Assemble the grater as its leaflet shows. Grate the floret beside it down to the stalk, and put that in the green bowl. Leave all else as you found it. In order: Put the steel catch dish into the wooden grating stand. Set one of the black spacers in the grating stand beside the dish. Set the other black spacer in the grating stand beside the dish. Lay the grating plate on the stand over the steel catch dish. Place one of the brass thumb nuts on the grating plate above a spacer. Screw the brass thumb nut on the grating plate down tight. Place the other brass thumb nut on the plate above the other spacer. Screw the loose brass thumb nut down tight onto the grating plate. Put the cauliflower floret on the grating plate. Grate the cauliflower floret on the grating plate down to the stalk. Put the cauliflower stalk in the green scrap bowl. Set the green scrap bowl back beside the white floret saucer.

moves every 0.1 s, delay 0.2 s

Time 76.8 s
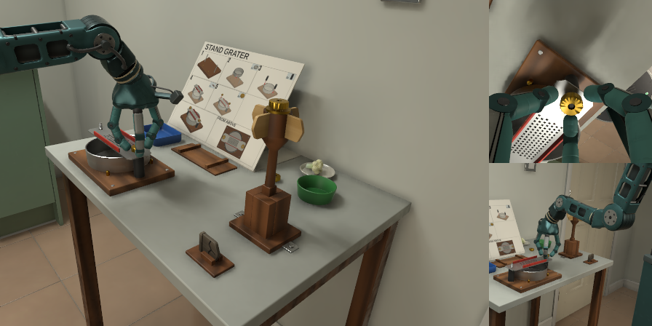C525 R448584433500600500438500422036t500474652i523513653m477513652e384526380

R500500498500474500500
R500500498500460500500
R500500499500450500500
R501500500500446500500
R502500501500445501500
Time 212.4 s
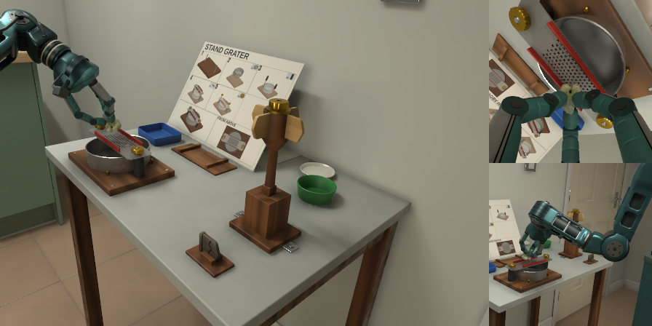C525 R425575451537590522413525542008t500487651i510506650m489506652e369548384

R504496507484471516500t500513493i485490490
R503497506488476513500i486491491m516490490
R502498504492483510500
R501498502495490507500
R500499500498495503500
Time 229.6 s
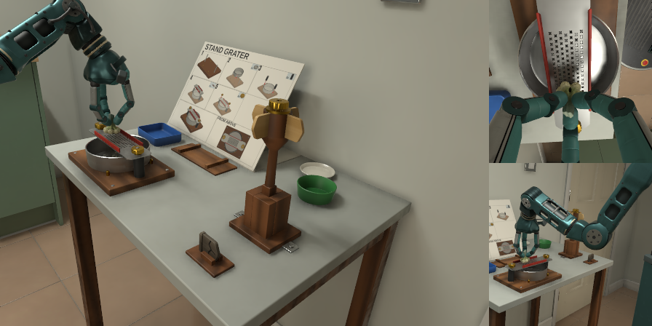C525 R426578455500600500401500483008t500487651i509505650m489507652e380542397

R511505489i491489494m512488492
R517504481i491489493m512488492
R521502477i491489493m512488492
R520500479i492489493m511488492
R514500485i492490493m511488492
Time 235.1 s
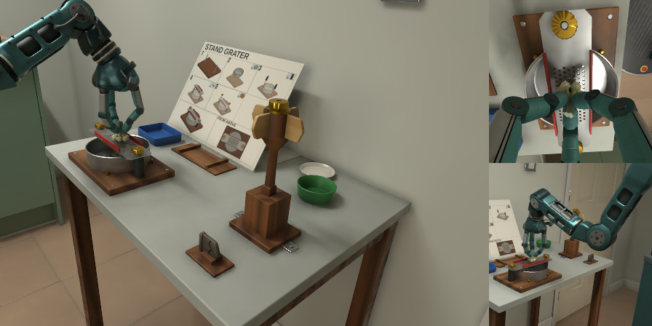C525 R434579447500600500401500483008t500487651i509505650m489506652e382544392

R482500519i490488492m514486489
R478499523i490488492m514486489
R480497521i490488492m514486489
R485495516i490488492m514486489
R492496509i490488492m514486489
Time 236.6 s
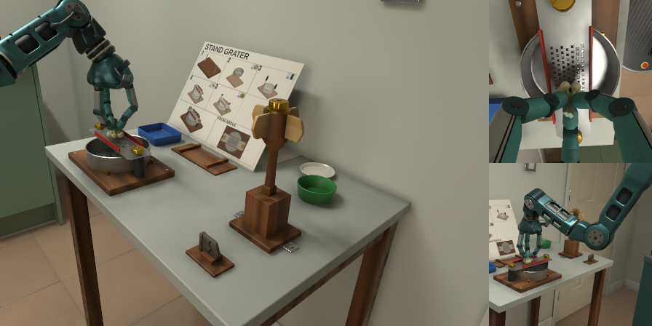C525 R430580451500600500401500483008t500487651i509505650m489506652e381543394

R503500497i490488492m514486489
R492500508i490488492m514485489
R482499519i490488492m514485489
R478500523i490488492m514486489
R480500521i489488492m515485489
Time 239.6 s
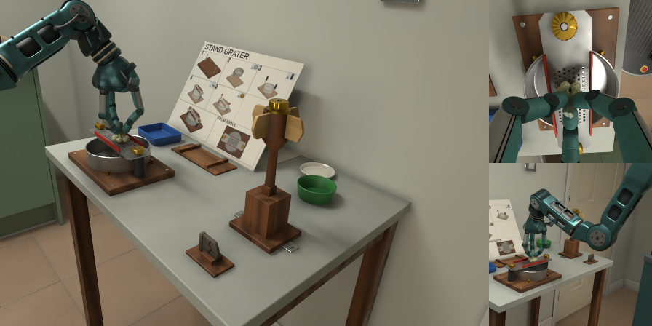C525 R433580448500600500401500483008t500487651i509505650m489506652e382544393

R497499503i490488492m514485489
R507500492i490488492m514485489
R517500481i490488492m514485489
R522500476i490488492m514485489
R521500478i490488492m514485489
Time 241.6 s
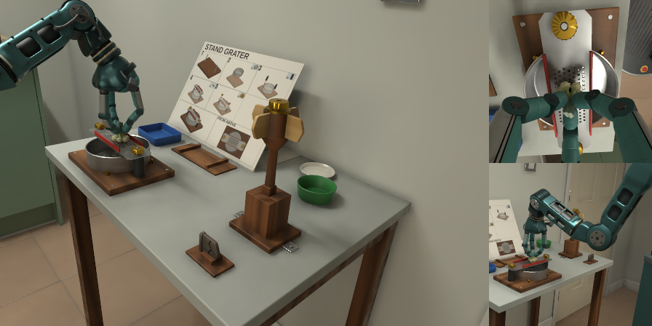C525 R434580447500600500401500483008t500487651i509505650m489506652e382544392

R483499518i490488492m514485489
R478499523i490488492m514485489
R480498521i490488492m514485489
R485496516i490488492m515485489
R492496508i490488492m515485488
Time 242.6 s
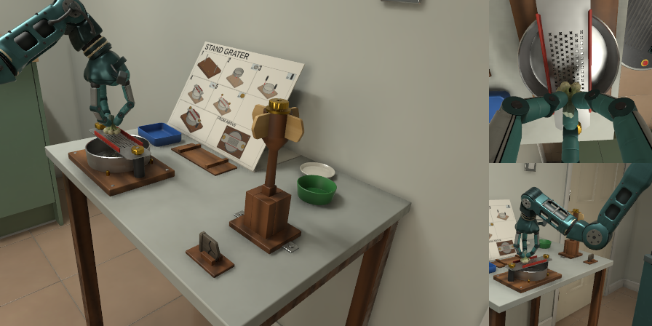C525 R426578455500600500401500483008t500487651i509505650m489506651e380542397

R511504489i489488492m515485489
R517503482i489488492m515485489
R521502477i490488492m515485489
R520500478i490488492m514485489
R514500485i490488492m514485489
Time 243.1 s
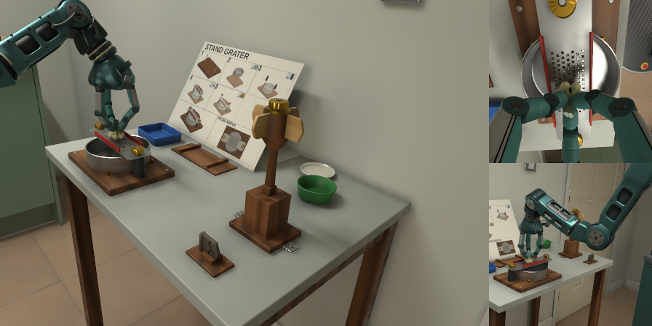C525 R431580450500600500401500483008t500487651i509505650m489506652e381543394

R503500497i490488492m514485489
R492500508i490488492m514485489
R483499519i490488492m514485489
R478500523i490488492m514485489
R480500521i490488492m514485489
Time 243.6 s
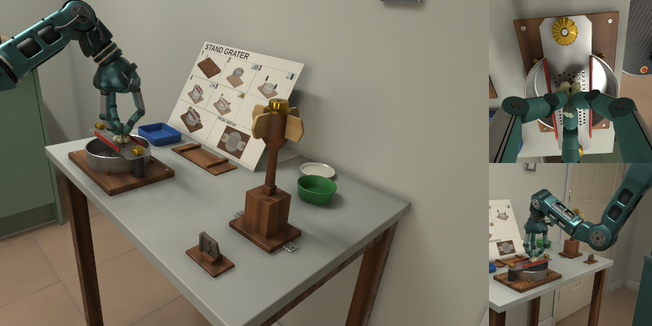C525 R433580448500600500401500483008t500487651i509505650m489506652e382544393

R486500515i490488492m515485489
R497500503i490488492m515485489
R507500492i490488492m514485488
R517500481i490488492m514485488
R522500477i490488492m514485489
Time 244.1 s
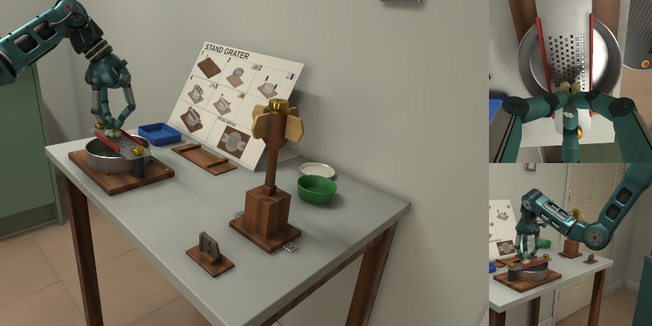C525 R427580454500600500401500483008t500487651i509505650m489506652e380543396

R521500478i489488492m515485489
R514500485i489488492m515485489
R503500497i489488492m515485489
R492500509i489488492m515485489
R483500519i489488492m515485489
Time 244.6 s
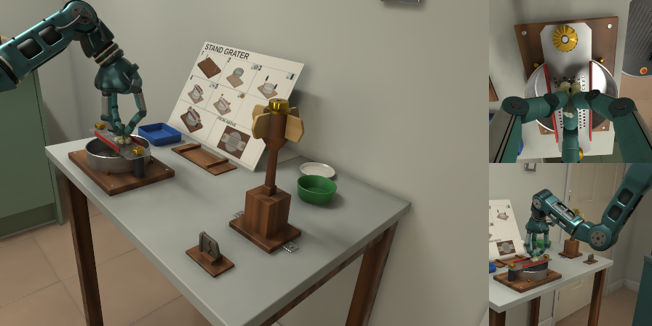C525 R436580445500600500401500483008t500487651i509505650m489506651e382544391

R478500523i489488492m515485489
R480500521i489488492m515485489
R486499515i490488492m515485489
R497500503i490488492m515485489
R507500492i490488492m514485489
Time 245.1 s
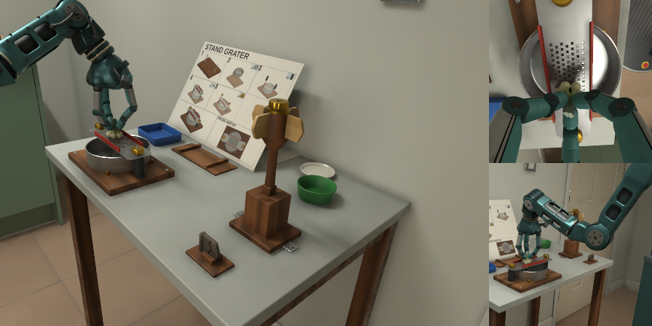C525 R427580454500600500401500483008t500487651i509505650m489506652e381543395

R517500481i490488492m514485489
R522500476i490488492m514485489
R521500478i490488492m515485489
R514500485i489488492m515485489
R503500497i489488492m515485489
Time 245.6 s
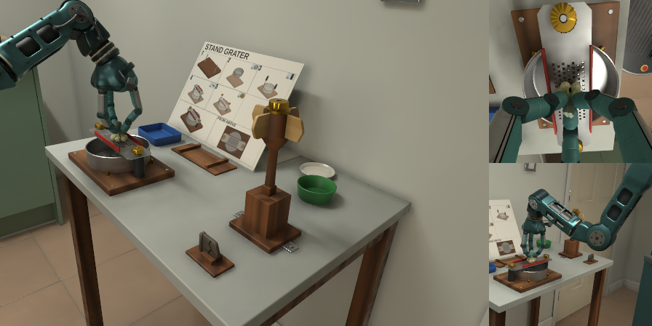C525 R434580446500600500401500483008t500487651i509505650m489506652e382544392

R492499508i490488492m515485489
R483499519i490488492m514485489
R478500523i490488492m514485489
R480500521i490488492m514485489
R486500515i490488492m515485489
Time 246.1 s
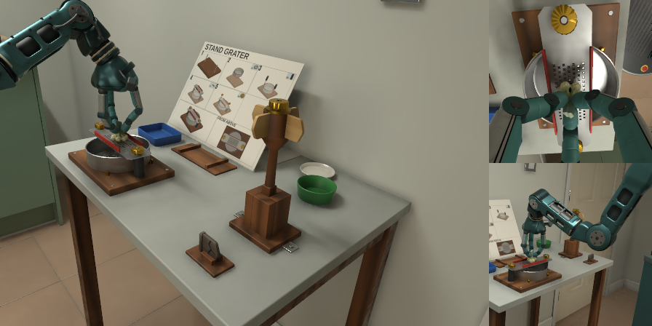C525 R431580450500600500401500483008t500487651i509505650m489506652e382544393

R497500504i490488492m515485489
R507500492i490488492m515485489
R517500481i490488492m514485489
R522500476i490488492m514485489
R521500478i490488492m514485489
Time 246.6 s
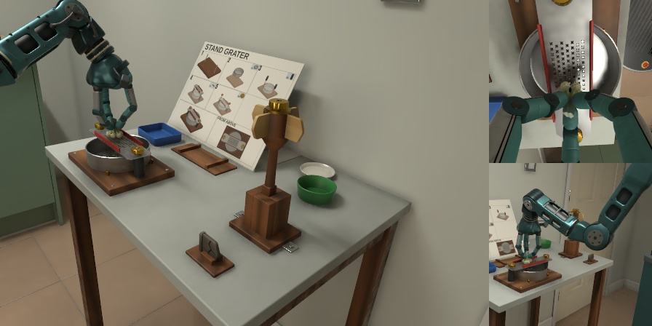C525 R429580452500600500401500483008t500487651i509505650m489506652e381543396

R514500485i490488492m515485489
R503500497i490488492m515485489
R492499509i490488492m514485489
R483499519i490488492m514485489
R478500523i490488492m514485489
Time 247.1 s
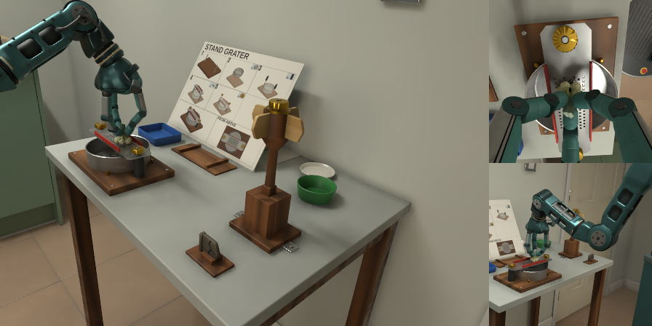C525 R435580446500600500401500483008t500487651i509505650m489506652e382544391

R480500521i490488492m514485489
R486500515i490488492m515485489
R497500503i490488492m515485489
R507500491i490488492m514485489
R517500481i490488492m514485489
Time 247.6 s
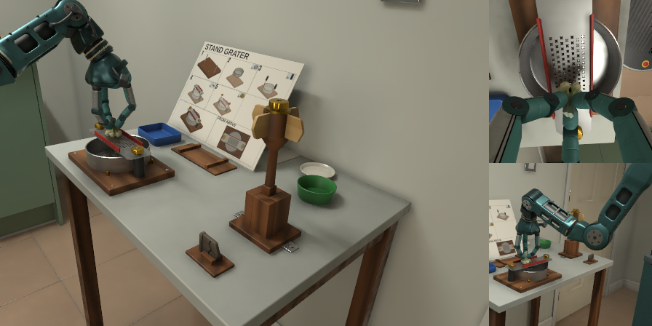C525 R427580455500600500401500483008t500487651i509505650m489506652e380543396

R522500477i490488492m514485489
R521500479i490488492m514485489
R514500485i490488492m515485489
R503500497i489488492m515485489
R492500508i489488492m514485489
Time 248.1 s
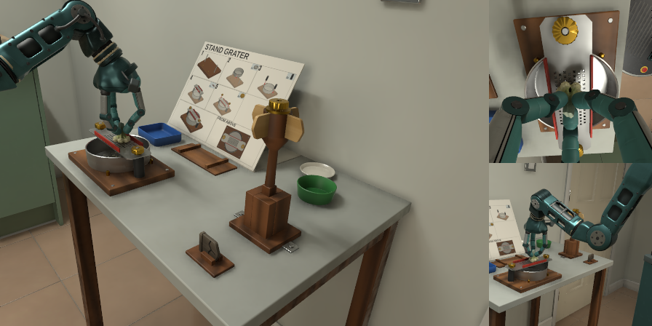C525 R436580445500600500401500483008t500487651i509505650m489506652e383544391

R483500518i490488492m514485489
R478500523i490488492m514485489
R480497522i490488492m514485489
R485494516i490488492m514485489
R492495508i490488492m514485489
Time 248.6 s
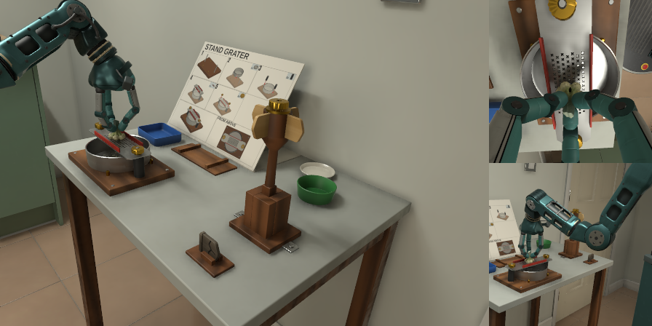C525 R428580453500600500401500483008t500487651i509505650m489506652e381543395

Ri490488492m514485489
Ri489488492m514485489
Ri489488492m514485489
R501501499i490488492m514485489
R505503495i490488492m514485489
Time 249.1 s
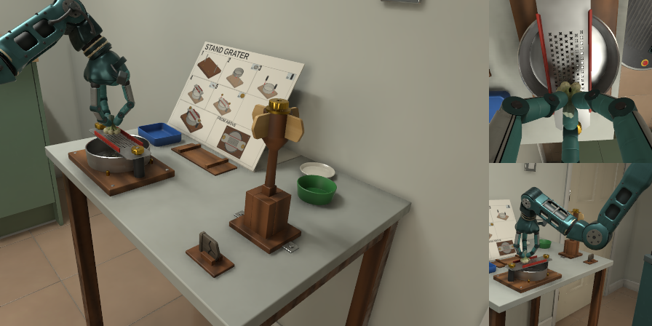C525 R426578455500600500401500483008t500487651i509505650m489506652e380542397

R510505489i490488492m514485489
R517504481i490488492m514485489
R522502477i490488492m514485489
R521500479i489488492m514485489
R514500485i489488492m514485489
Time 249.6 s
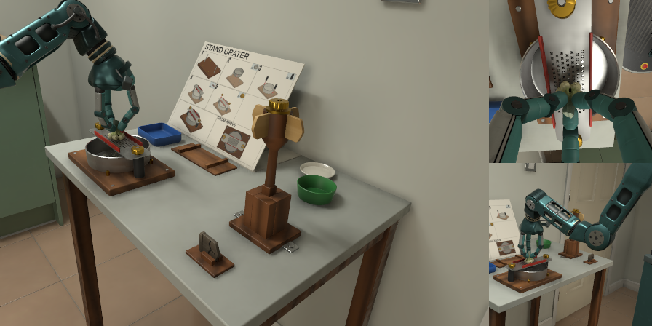C525 R432580449500600500401500483008t500487651i509505650m489506652e382544393

R502500497i490488492m514485489
R492500509i490488492m514485489
R483499519i490488492m514485489
R478500523i490488492m514485489
R479500521i490488492m514485489
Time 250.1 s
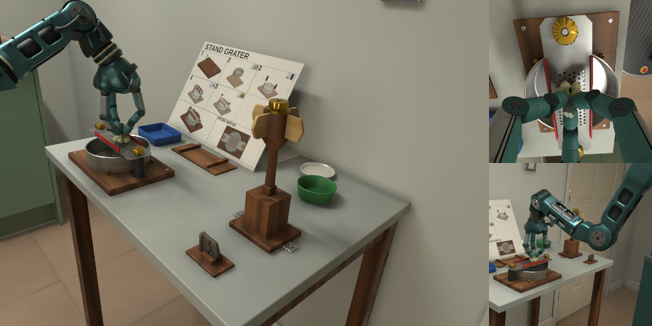C525 R434580447500600500401500483008t500487651i509505650m489506652e382544392

R486500515i489488492m514485489
R497499503i489488492m514484489
R508500491i490488492m514484489
R517500481i490488492m514485489
R522500477i490488492m514485489
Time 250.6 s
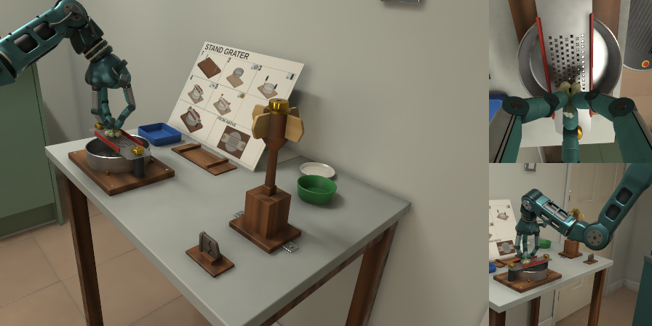C525 R427580454500600500401500483008t500487651i509505650m489506652e380543396

R520499479i490488492m514485489
R514500485i490488492m514484489
R503500497i489488492m514484489
R493500508i489488492m514484489
R483500519i490488492m514484489
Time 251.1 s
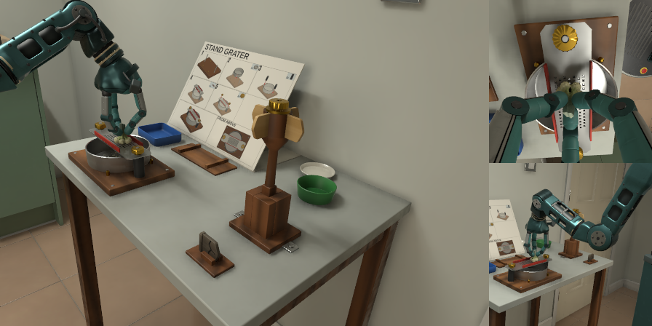C525 R436580445500600500401500483008t500487651i509505650m489506652e382544391

R478500523i490488492m514484489
R479500521i490488492m514485489
R486500515i490488492m514485489
R497500503i490488492m514484489
R508500492i490488492m514484489
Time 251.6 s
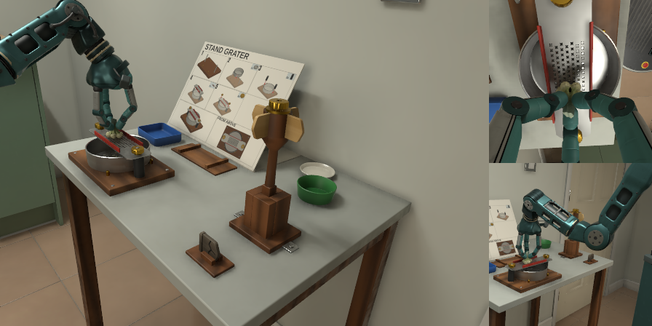C525 R427580454500600500401500483008t500487651i509505650m489506652e380543396

R517500481i490488492m514484489
R522500477i490488492m514484489
R520499479i490488492m514484489
R514499485i490488492m514484489
R503500496i490488492m514484489
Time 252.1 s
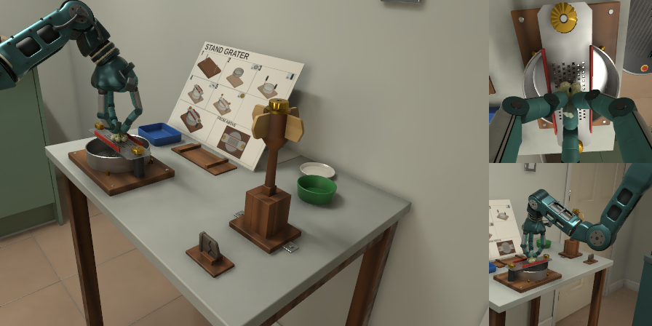C525 R434580448500600500401500483008t500487651i509505650m489506652e382544393

R492500508i490488492m514484489
R482500519i490488492m514484489
R478500523i490488492m514484489
R480500521i490488492m514484489
R486500515i490488492m514484489
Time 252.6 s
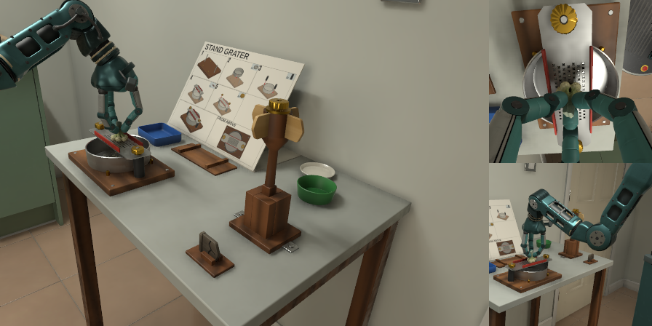C525 R431580450500600500401500483008t500487651i509505650m489506652e382544393

R497500503i490488492m514484489
R508500492i490488492m514484489
R518500481i490488492m514484489
R522500477i490488492m514484489
R520500479i490488492m514484489
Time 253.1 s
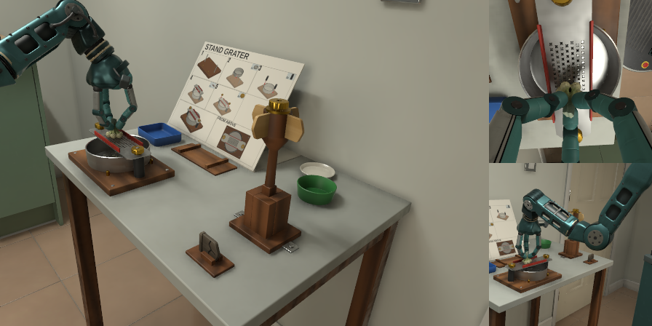C525 R430580451500600500401500483008t500487651i509505650m489506652e381543394

R514500485i490488492m514484489
R503500496i490488492m514484489
R492500508i490488492m514484489
R482500519i490488492m514484489
R478500523i490488492m514484489
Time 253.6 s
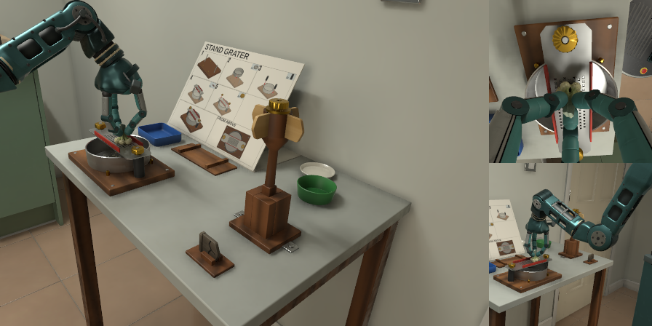C525 R435580445500600500401500483008t500487651i509505650m489506652e382544391

R480500521i490488492m514484489
R486499515i490488492m514484489
R497500503i490488492m514484489
R508500492i490488492m514484489
R518500481i490488492m514484489
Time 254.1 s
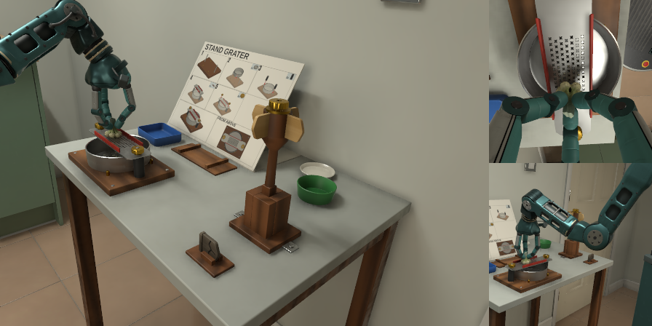C525 R426580455500600500401500483008t500487651i509505650m489506652e380543396

R522500477i490488492m514484489
R520500479i490488492m514484489
R514500485i490488492m514484489
R503500497i490488492m514484489
R492500508i490488492m514484489
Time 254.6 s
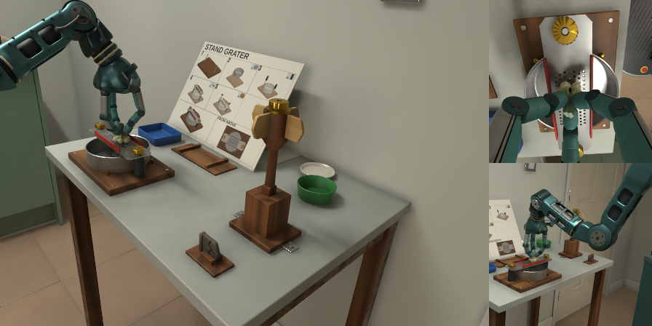C525 R435580446500600500401500483008t500487651i509505650m489506652e382544392

R482499519i490488492m514484489
R478499523i490488492m514484489
R480497521i490488492m514484489
R485494516i490488492m514484489
R492495508i490488492m514484489
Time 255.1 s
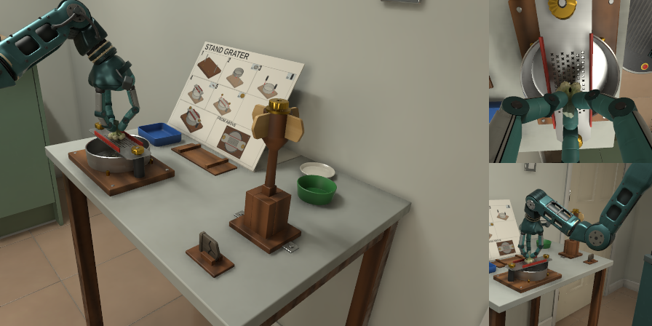C525 R428580453500600500401500483008t500487651i509505650m489506652e381543395

Ri490488492m514484489
Ri490488492m514484489
Ri490488492m514484489
R501501499i490488492m514484489
R505503495i490488492m514484489
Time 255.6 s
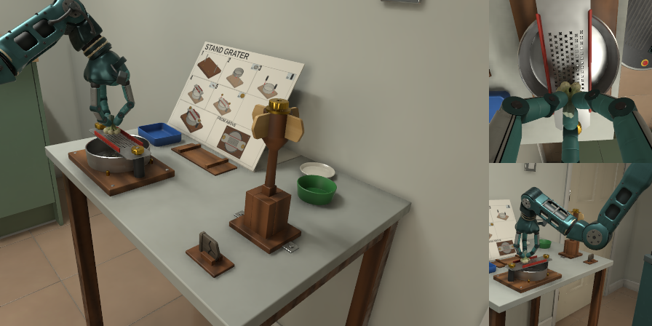C525 R426578455500600500401500483008t500487651i509505650m489506652e380542397

R511505489i490488492m514484489
R517504482i490488492m514484489
R521502477i490488492m514484489
R520500479i490488492m514484489
R514500485i490488492m514484489
